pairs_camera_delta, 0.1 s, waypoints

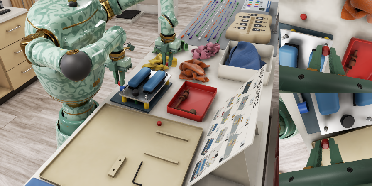R -86 -49 1149, 6 82 57, 87 24 -43, 17. L 135 -146 1268, 5 81 59, 87 26 -42, 17. Base. Camera 737, -6 -82 -57

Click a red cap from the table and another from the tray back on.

R: position x=+8 y=+7 z=+12 rotation rx=+0.2 ry=-0.2 rz=-0.4 grip=-17 | L: position x=+0 y=+12 z=+0 rotation rx=-0.2 ry=+0.0 rz=-0.4 grip=-17 | base forward=+0 left=+0 turn_left=+0.0
